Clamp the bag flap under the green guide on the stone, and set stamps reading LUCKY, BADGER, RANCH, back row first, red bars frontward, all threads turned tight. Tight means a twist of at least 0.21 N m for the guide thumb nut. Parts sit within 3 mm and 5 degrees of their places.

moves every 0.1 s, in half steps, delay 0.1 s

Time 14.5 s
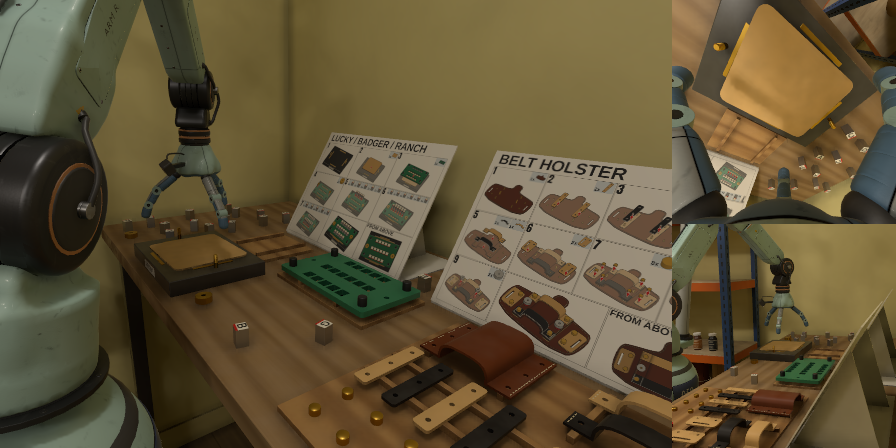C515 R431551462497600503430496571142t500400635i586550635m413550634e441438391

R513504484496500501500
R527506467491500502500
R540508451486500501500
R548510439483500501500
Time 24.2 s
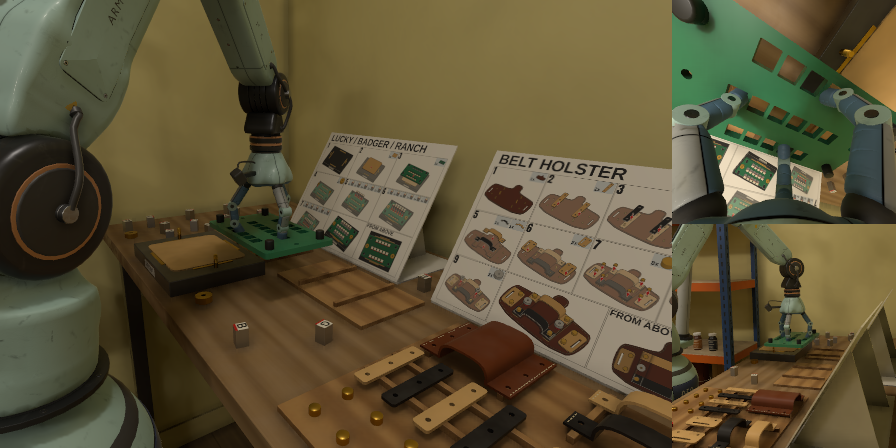C515 R467552448500600500440500580088t500448646i545526646m455526646e453435383

R385500540
R397500536501500502500
R418502526
R443506519
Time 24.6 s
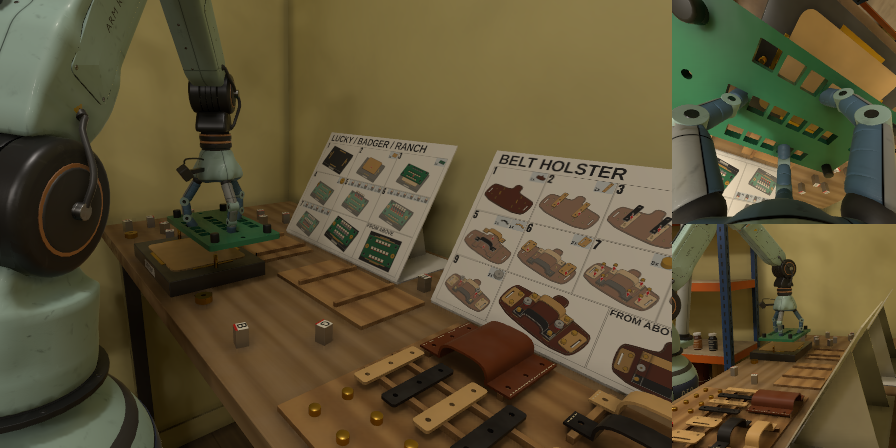C515 R442553457500600501440500580088t500448646i545526646m455526646e444436389

R457508514
R466512512
R476522509
R490526503
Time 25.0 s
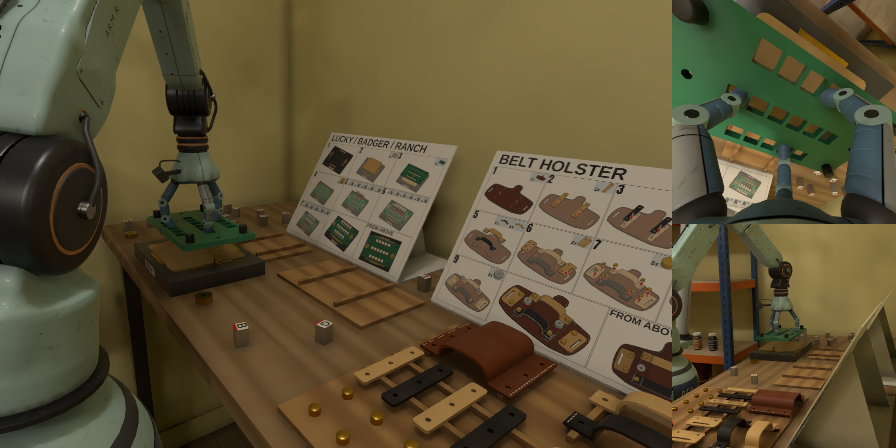C515 R431555460500600501440499580088t500448646i545526646m455526646e440439393

R497516500
hold
hold
hold
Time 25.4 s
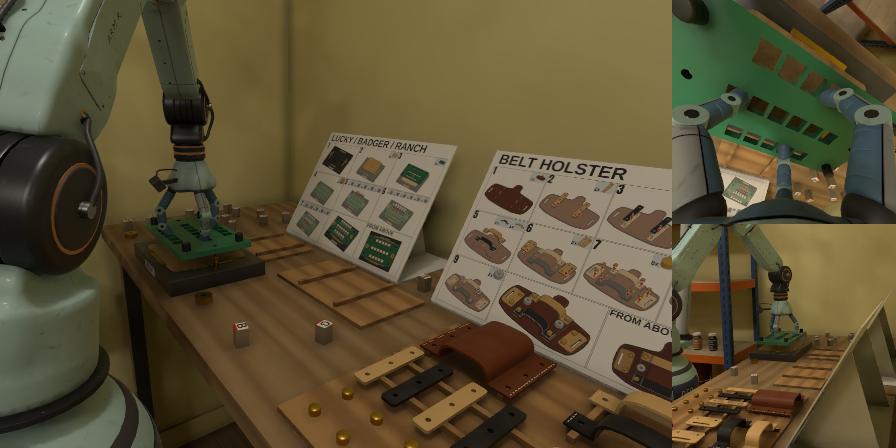C515 R430559461500600501440499580088t500448646i545526646m455526646e440440395

R500498500
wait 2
R500504500
R498508501
R498514501
R500516500
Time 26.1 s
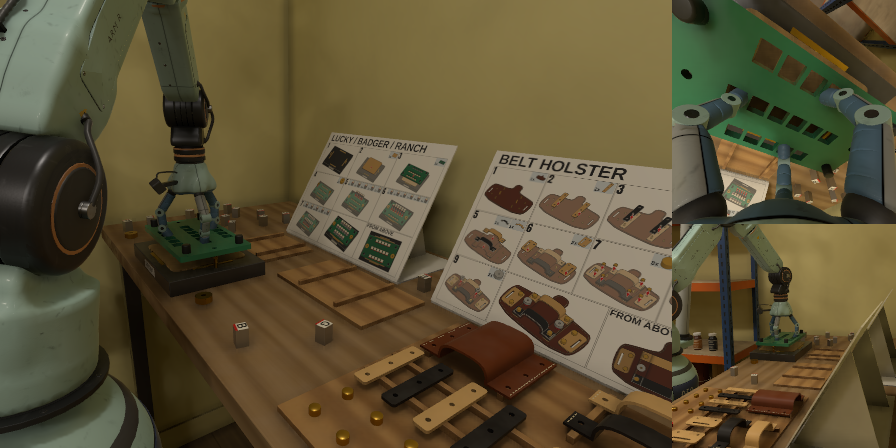C515 R430560461500600501440499580088t500448646i545526646m455526646e440441396

R502518499
R500518500
R500518500
R500516500
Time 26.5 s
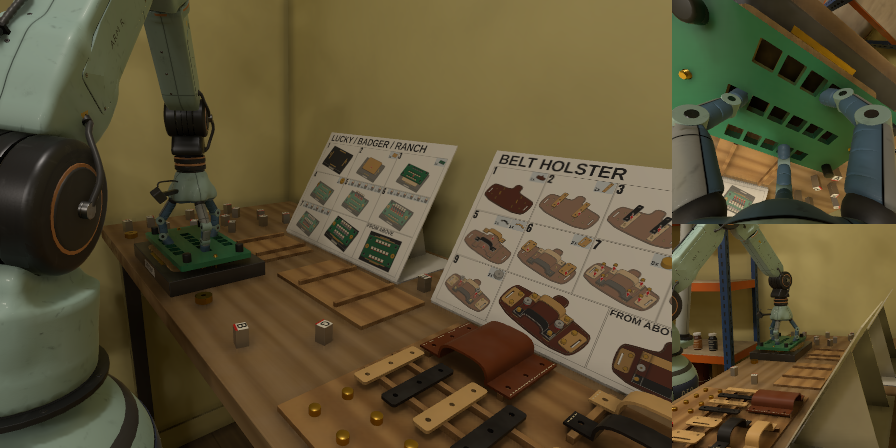C515 R430565461500600501440499580088t500448646i545526646m455526646e440443398

R500508500
hold
R500502500
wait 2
R500504500t500511499i485492498m515491498
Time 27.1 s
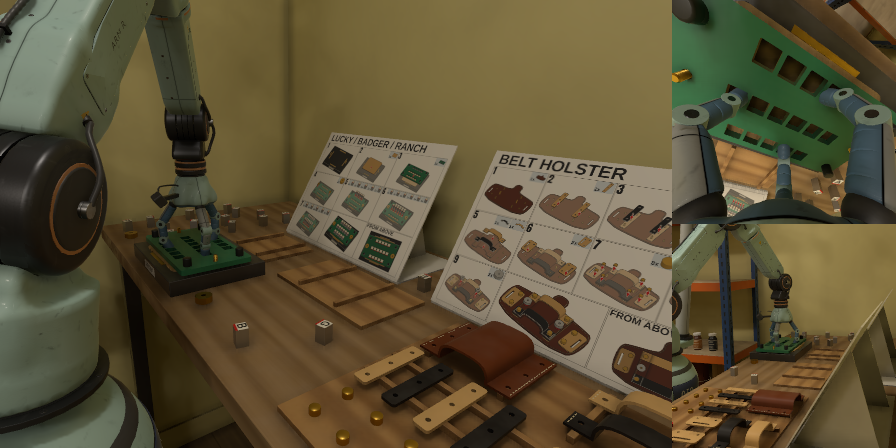C515 R430566461499600501440499580088t500448646i545526646m455526646e440443399

Rt500499500i500500501m500500501
Rt500498500i502501500m498501500
Rt500497500i503502500m498502500
hold
Rt500499500m499501500
Rm499501500
hold
Ri502501500
Rm499501500
Ri503502501
R500492500m498502500
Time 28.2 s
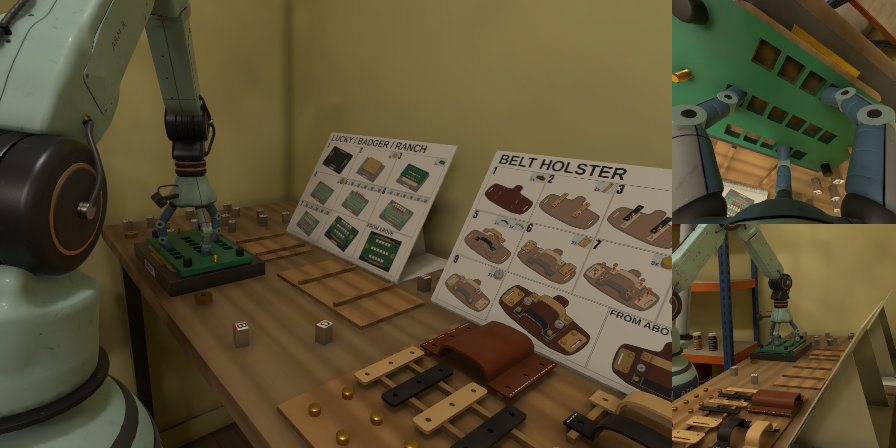C515 R430566461499600501440499580094t500444646i547527646m452527646e440443399

R500472500
R502448490500490500500t500512500m510494500
R510428474500472500500
R520434449500446500500t500511500m510494500
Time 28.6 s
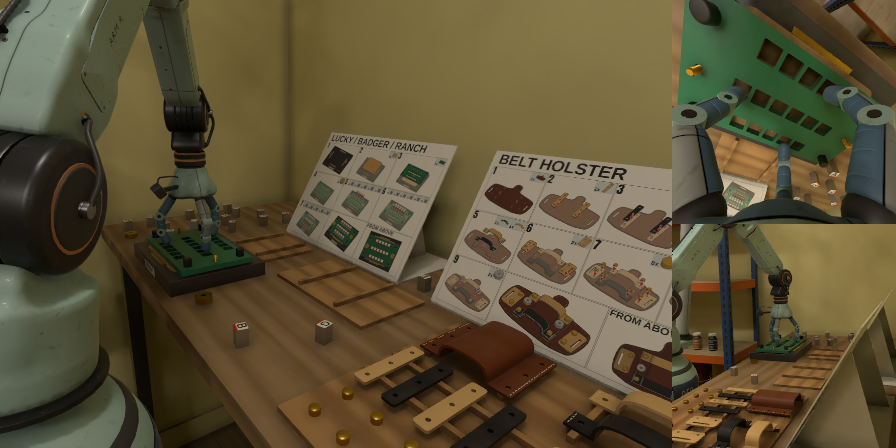C515 R430562461499600501439499579097t500444646i549528647m451528646e440440395

R532460422499418498500t500511500m510494500
R537486410497404500500t500511500m510494500
R536496405497398500500t500512500i501500500m510494500
R537502407498398501500t500510500m510494500
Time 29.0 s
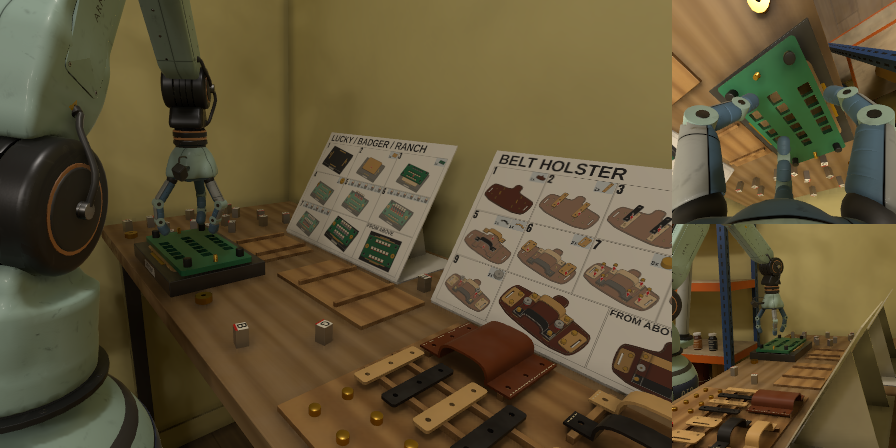C515 R436551445499600501405499532074t500462647i549528647m466520647e443431379

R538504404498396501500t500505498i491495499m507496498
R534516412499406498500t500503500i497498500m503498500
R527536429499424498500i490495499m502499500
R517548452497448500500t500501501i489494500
